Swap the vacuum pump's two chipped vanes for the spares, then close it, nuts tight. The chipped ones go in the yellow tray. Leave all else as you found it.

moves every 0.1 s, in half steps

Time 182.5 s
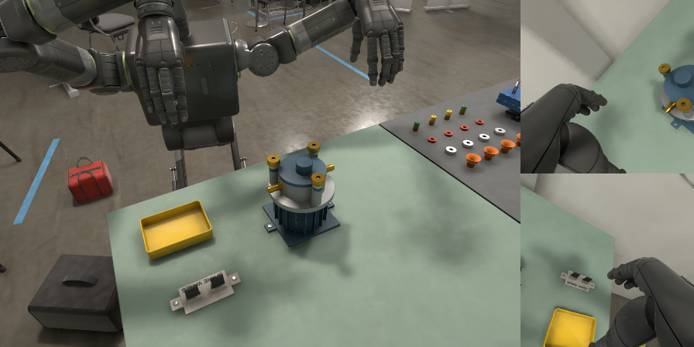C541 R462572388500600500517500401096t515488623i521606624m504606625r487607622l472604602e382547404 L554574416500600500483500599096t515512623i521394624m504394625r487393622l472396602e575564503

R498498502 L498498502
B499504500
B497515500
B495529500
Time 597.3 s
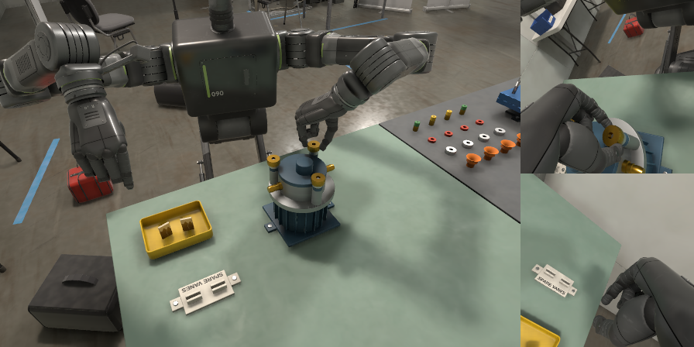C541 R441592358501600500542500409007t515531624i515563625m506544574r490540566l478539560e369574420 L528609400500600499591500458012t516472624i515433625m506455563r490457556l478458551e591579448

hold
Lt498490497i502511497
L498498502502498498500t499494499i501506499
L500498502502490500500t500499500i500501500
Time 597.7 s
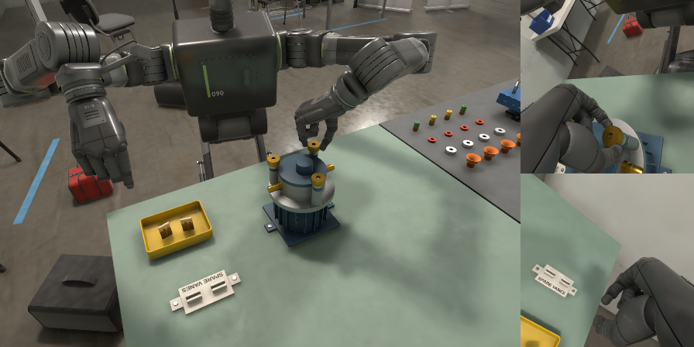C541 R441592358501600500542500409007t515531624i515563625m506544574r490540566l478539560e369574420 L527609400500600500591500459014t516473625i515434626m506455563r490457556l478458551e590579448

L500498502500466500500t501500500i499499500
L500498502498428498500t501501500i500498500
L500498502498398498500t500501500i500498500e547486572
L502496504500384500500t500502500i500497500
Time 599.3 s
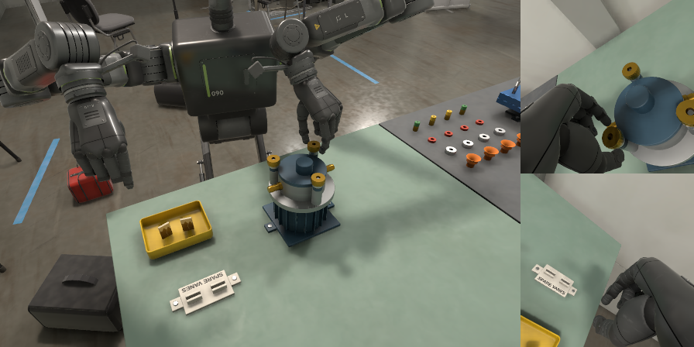C541 R441592358501600500542500409007t515531624i515563625m506544574r490540566l478539560e369574420 L528609400500600499439500579020t515478625i515428626m506457574r490460566l479461559e583550456

L498498502502380498500e392446446
L500500502502380500500e391446462
L500498502500380500500e397454470
L500496504500380500500e407466474
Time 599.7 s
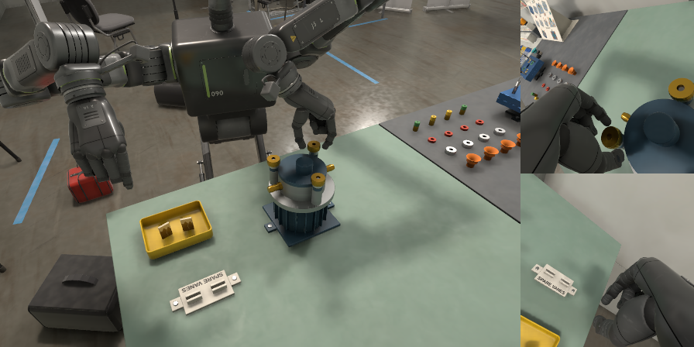C541 R441592358501600500542500409007t515531624i515563625m506544574r490540566l478539560e369574420 L527609400500600499400500499020t515478625i515428626m506456574r490460566l479461559e563540448

L500498504500382500500e425486473
L502496502500410500500
L502498502500454500500
hold
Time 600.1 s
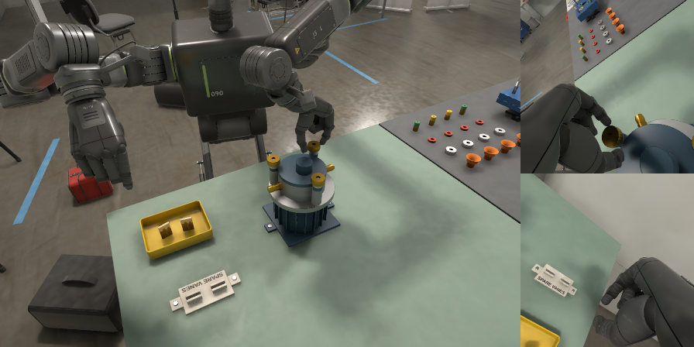C541 R441592357501600500542500409007t515531624i515563625m506544574r490540566l478539560e369574420 L527609400501600500413500450020t515478625i515428626m506456574r490460566l479460559e553538444

hold
hold
L500500502500504500500t500495500i500504500
L500500502500506500500t500490500i500510500
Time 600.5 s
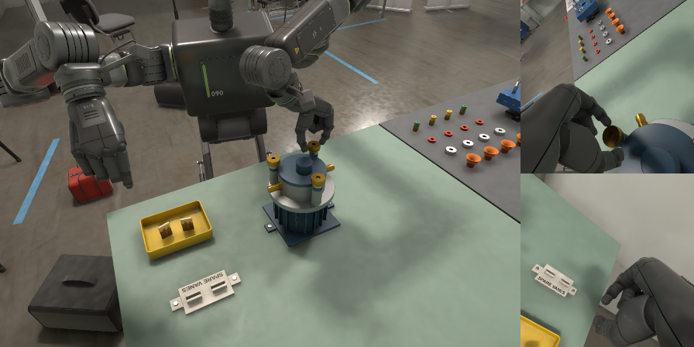C541 R441592358501600500542500409007t515531624i515563625m506544574r490540566l478539560e369574420 L527609400501600500413500451019t515477625i515429626m506456574r490460566l479460559e553538444

L502500502500510500500t500497499i500503499
L502498502500518500500t501494498i501507498m500500499r500500498l500500499
L502500502500552500500t501490497i502511497m500500497r500500497l500500497
L502498502500590500500t500489497i501511497l501500497e531488527
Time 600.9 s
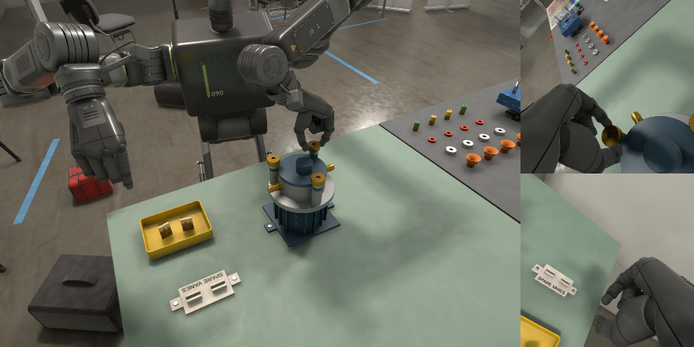C541 R441592358501600500542500409007t515531624i515563625m506544574r490540566l478539560e369574420 L527609400501600500403501474012t516472624i515433625m507456572r490460564l478460557e554538445

L502498502500612500500m500500497r500500497
L502498502500618500500m500500497r500500497l501499498e564496545
L502498502500618500500m500500497l500500498
L502496502500618500500m500500497r500500497l500500498e588518553
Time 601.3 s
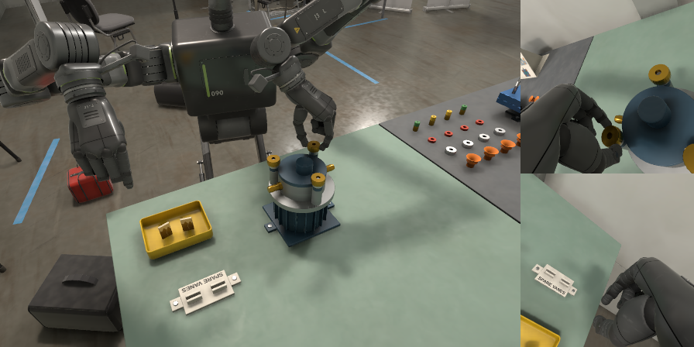C541 R441592358501600500542500409007t515531624i515563625m506544574r490540566l478539560e369574420 L527609401501600500414501551012t515472624i515433625m507456568r491460561l479460555e566537453

L502498502502616500500
L500498502500618500500m500500497r500499497l500499498
L500498502500618500500e602566562
L500498502500618500500m500500497r499499498l500499498
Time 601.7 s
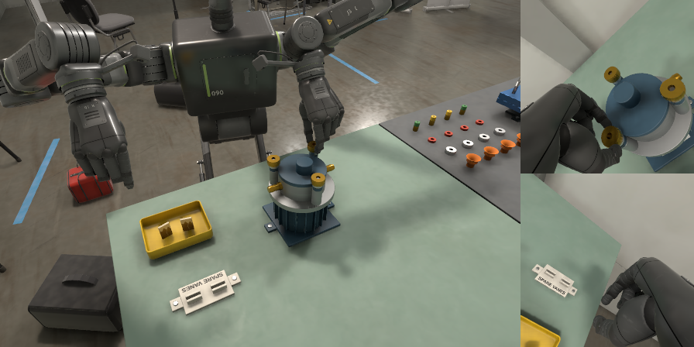C541 R441592358501600500542500409007t515531624i515563625m506544574r490540566l478539560e369574420 L527609401501600500478500597012t515472624i515434625m507456565r491459558l479459553e586546464

L500498502500610500500e576570553
L500498502500602500500
L500498502500598500500i502510498m500499499r500499499l500499499
L500498500500596500500e534572501
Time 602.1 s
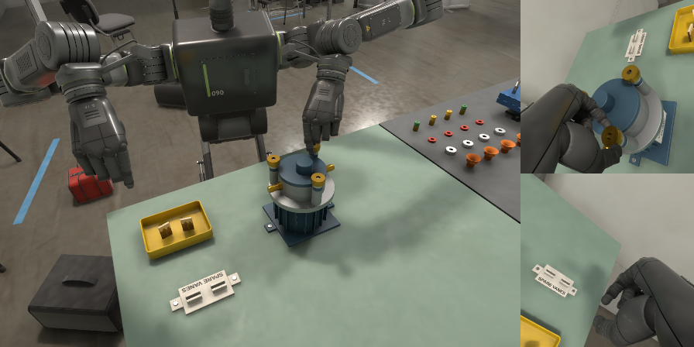C541 R441592358501600500542500409007t515531624i515563625m506544574r490540566l478539560e369574420 L527609401501600500546499589012t515472624i515434625m507455563r490458556l478458551e598559472

L500496500500596502500e525586479
L500498500500600500500e514594456
L500498502500606500500
L498498502500612500500
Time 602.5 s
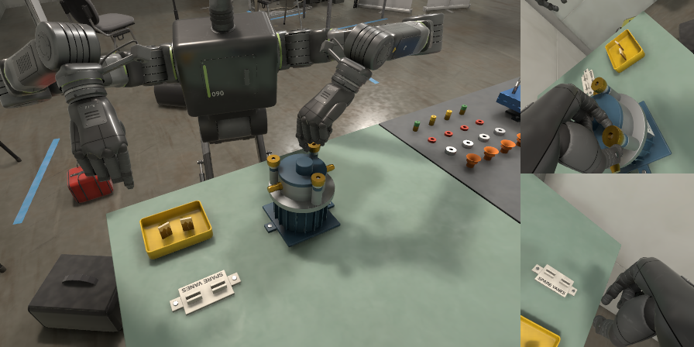C541 R441592358501600500542500409007t515531624i515563625m506544574r490540566l478539560e369574420 L528609400501600499592500540013t516472624i516434625m507455563r490458556l478458551e601575466

L498498502502616500500
L498498502502620498500
L498498502502616498500
L498498504500580498500e454500440
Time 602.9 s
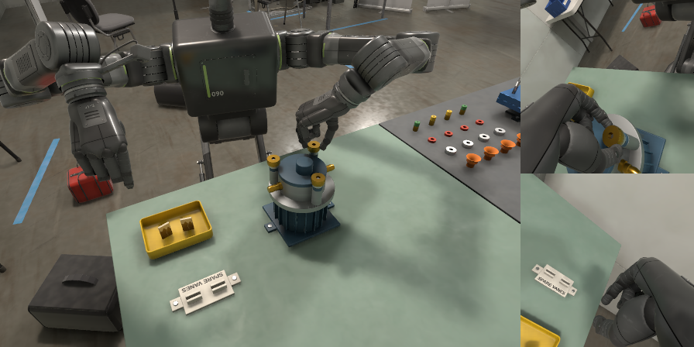C541 R441592358501600500542500409007t515531624i515563625m506544574r490540566l478539560e369574420 L527609400500600500594500465013t516472624i516434625m507455563r490458556l478458551e593580451

L498498504500536498500
hold
L500498504502502498500
hold
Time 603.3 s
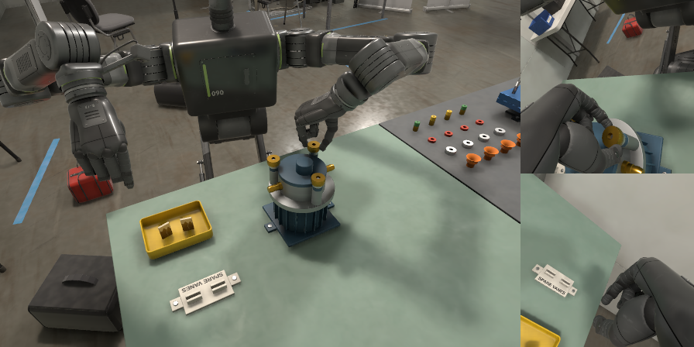C541 R441592358501600500542500409007t515531624i515563625m506544574r490540566l478539560e369574420 L527609400500600500591500458013t516472624i515434625m507455563r490458556l478458551e590579448

hold
L500498502500492500500t500494499i501505499
L500498502498478500500t500499500i500501500
L500498502498442500500t500501500i500499500
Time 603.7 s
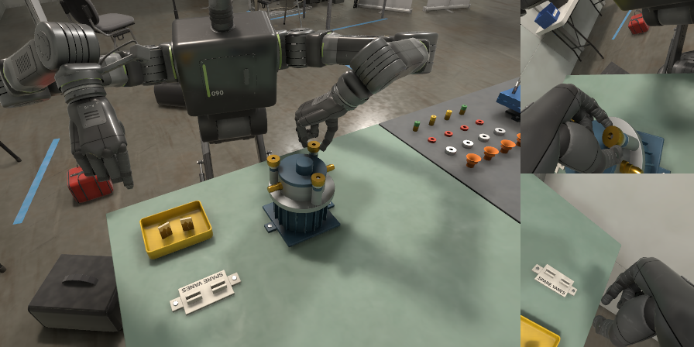C541 R441592358501600500542500409007t515531624i515563625m506544574r490540566l478539560e369574420 L527609400500600500594500467014t515473624i516433625m507455563r490458556l478458551e591580449

L500498502498408498500t500501500i500498500e547492568
L502498504500388500500t501502500i500498500
L500496504500384502500t501502500i500497500
L500498502498388502500i500498500m500500501e531478565
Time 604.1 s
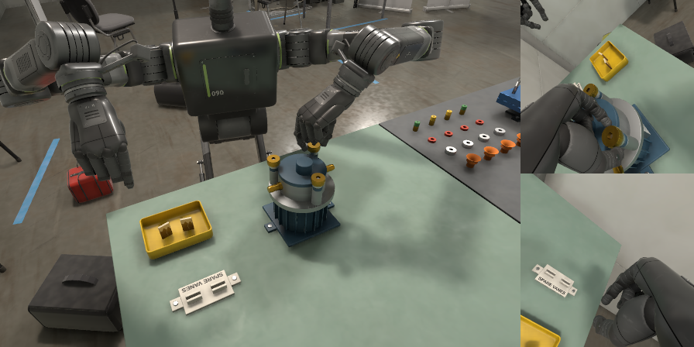C541 R441592358501600500542500409007t515531624i515563625m506544574r490540566l478539560e369574420 L527609401501600500592499540018t516476624i516430625m507455563r490458556l478458551e600578462

L498498502498392500500t500502500i500498500m500501505r500502503l500500503
L498498502498398500500m500502507r500502506l501502505
L498498502498398500500m500501507r500501505l501502506e496462512
L500498502498396502500m499500506r500500503l500501503
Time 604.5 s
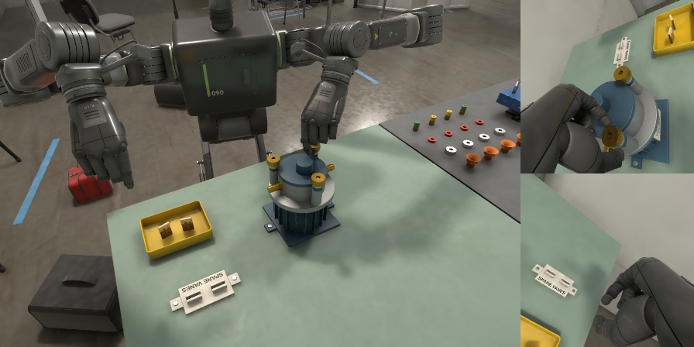C541 R441592358501600500542500409007t515531624i515563625m506544574r490540566l478539560e369574420 L527610401501600500545500589019t515477624i516429625m507457571r490460562l479460556e602571469

L498496502498394500500r500500502l500500502
L498498502500390500500m500500502r500500502l500500502e452440452
L498496500500386500500i499500500m500500501r500500502
L500498500500382500500r500500502e423432433
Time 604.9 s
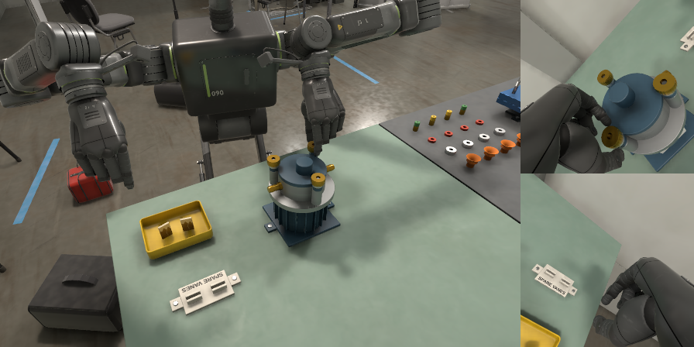C541 R441592358501600500542500409007t515531624i515563625m506544574r490540566l478539560e369574420 L527609400500600500472500596020t515477624i515429626m506457574r490460564l478460559e594561461

L500498502500382498500r500500502l500501501
L500498502500380498500e400436434
L498498504500382498500e388424452
L500496504500380498500l501500500e381416471
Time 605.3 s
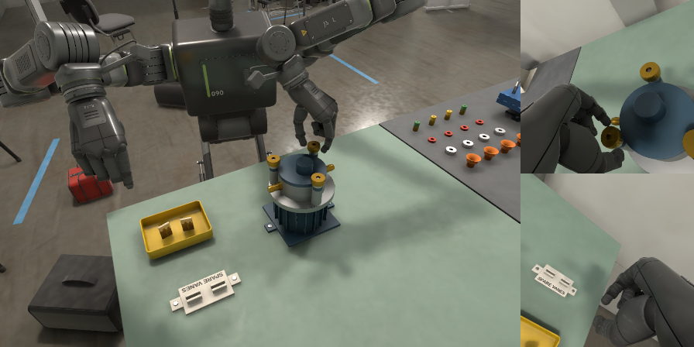C541 R441592358501600500542500409007t515531624i515563625m506544574r490540566l478539560e369574420 L527610400500600499412500547020t515477624i515428626m506457574r490460566l478461559e575548450

L500496504500382498500e391438474
L502496502500380500500e401458476
L502498502500382500500e419478475
L502498502500396500500e441494478
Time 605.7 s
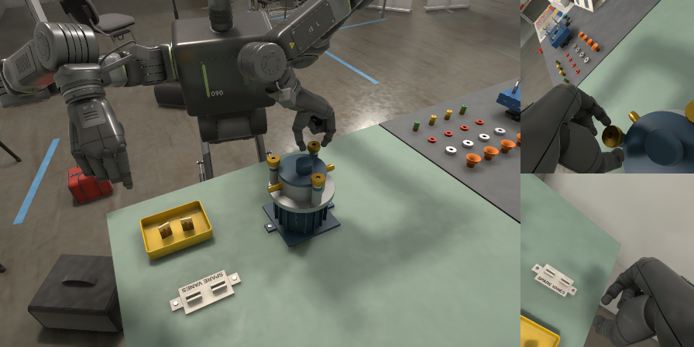C541 R441592358501600500542500409007t515531624i515563625m506544574r490540566l478539560e369574420 L527609401501600500405501468020t515477624i515428626m506457574r490460566l479461559e556538446

L500498502500434500500
L502498502
hold
hold
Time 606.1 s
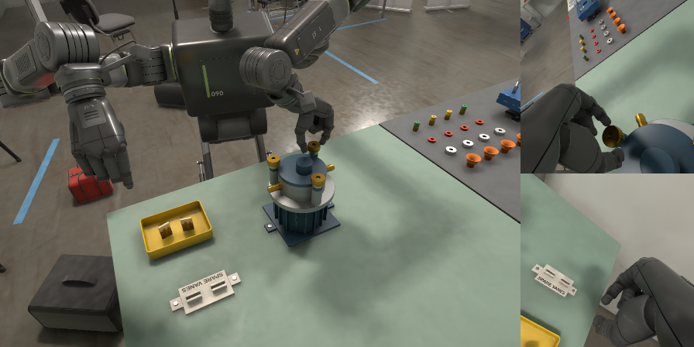C541 R441592358501600500542500409007t515531624i515563625m506544574r490540566l478539560e369574420 L527609401501600500413501450020t515477624i515428626m506457574r490460566l479461559e552538444

L502498502500504500500t499499500i500502500
L502500502500508500500t499494500i500507500
L502500502500510500500t500489500i501512500
L500498502500518502500t501496499i501505499
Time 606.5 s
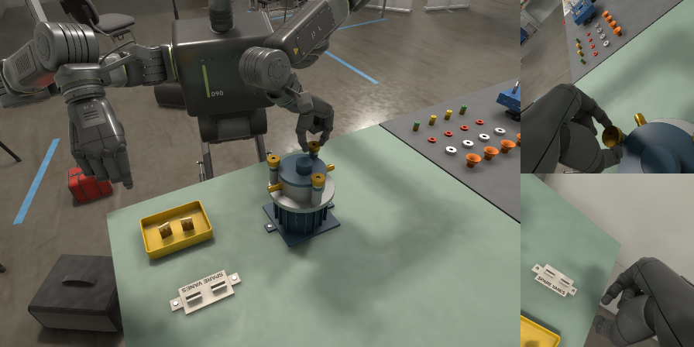C541 R441592358501600500542500409007t515531624i515563625m506544574r490540566l478539560e369574420 L527609400501600500411501455013t515473625i515433626m506457574r490460566l479461559e553538444

L500498502500552502500t501493498i501508497m500500498r500500497l500500498
L502500502500590500500t501490497i502511496m500500497e533488527
L502498502500612500500t500491498m500500497r500500497l501500497
L500496504500618500500t499490497i501511497m500500497r500500497
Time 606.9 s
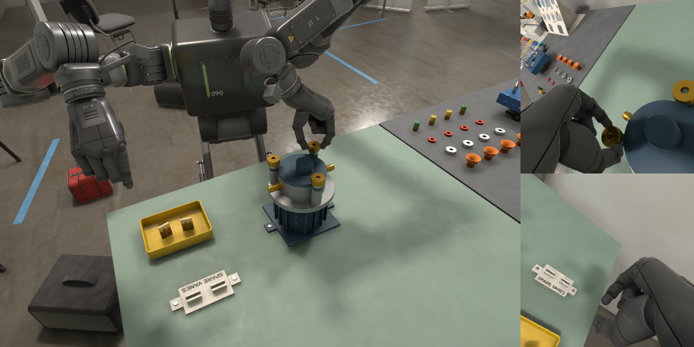C541 R441592358501600500542500409007t515531624i515563625m506544574r490540566l478539560e369574420 L527609400501600500401500513012t516472624i516433625m506457571r490460563l479461557e559536449

L502498502500618500500m500500497r500500497l501500498e578506549
L502498502500618500500m500500497r500500497l500500498
L502496502500618500500t499490498m500500497r500500497l500500498e598532560
L500496502500618500500
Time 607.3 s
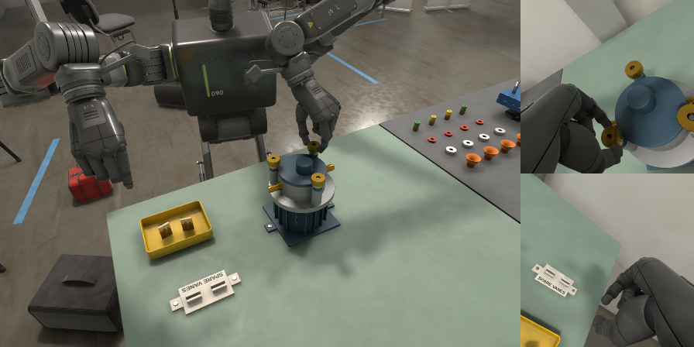C541 R441592358501600500542500409007t515531624i515563625m506544574r490540566l478539560e369574420 L527610400501600500441500581012t516472624i515434625m506456567r490460559l479460554e576540459

L500498502500618500500m500500497r500499498l500499498e602562562
L502498502500616500500
L502498502500612502500
L502498502500602502500m500499498r499499499l500499499e559568538
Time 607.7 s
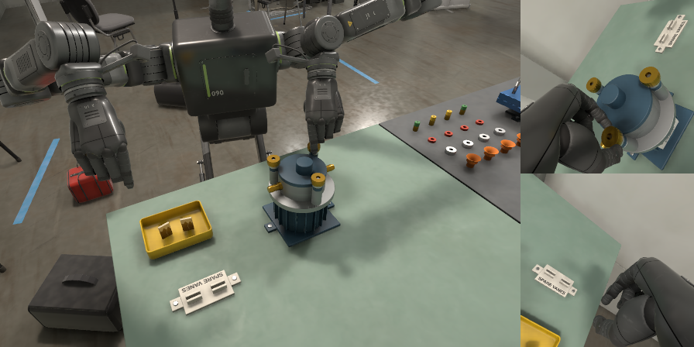C541 R441592358501600500542500409007t515531624i515563625m506544574r490540566l478539560e369574420 L527610401501600500515500599012t515472624i515434625m506456564r490459558l479459552e594553470

L502498502500598500500
L500498502500596500500e532568501
L500498500502596500500r500499499l500499499e527588477
L500498500502600502500e514596455
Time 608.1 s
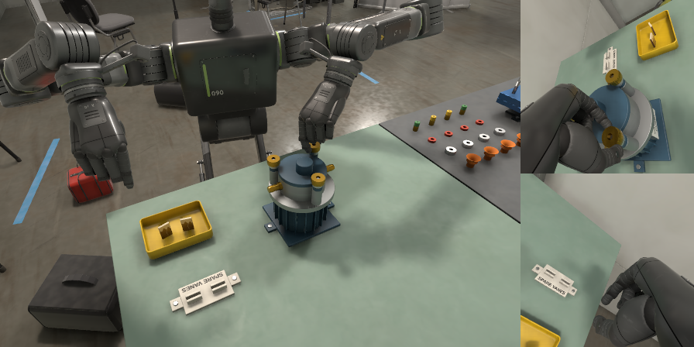C541 R441592358501600500542500409007t515531624i515563625m506544574r490540566l478539560e369574420 L527610401502600499572499569013t516473624i515434625m506455563r490458556l478458551e601567471

L502498500502604502500
L500498502504610500500
L498498502504616500500
L498498502504620500500t497491497r500499500
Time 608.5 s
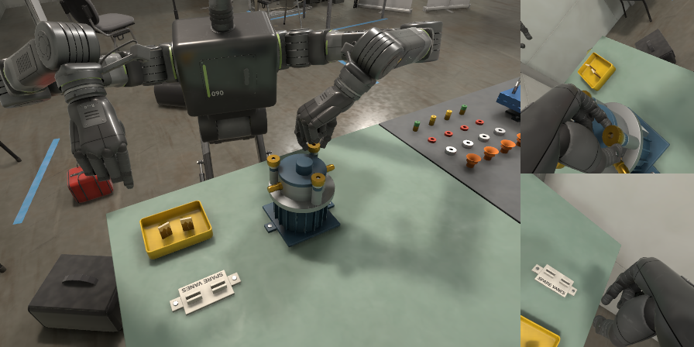C541 R441592358501600500542500409007t515531624i515563625m506544574r490540566l478539560e369574420 L528610400501600499600499502012t516472624i515434625m506455563r490458556l478458551e598577459

L498498502504614502500
L498498504504582500500
hold
hold
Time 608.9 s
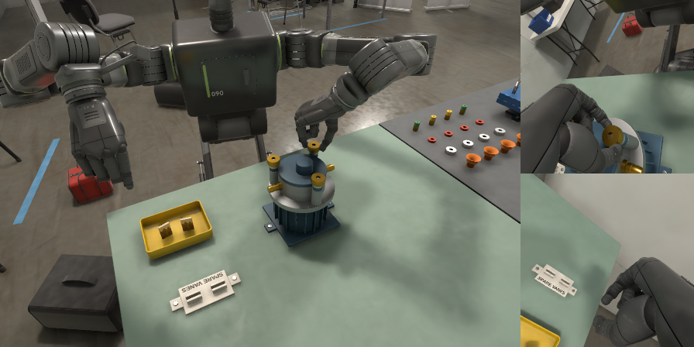C541 R441592358501600500542500409007t515531624i515563625m506544574r490540566l478539560e369574420 L528610400501600499591499458012t515472624i515433625m506455563r490457556l478458551e591580448

L498496504502502500500
hold
hold
L500498502500492500500t499494499i501506499
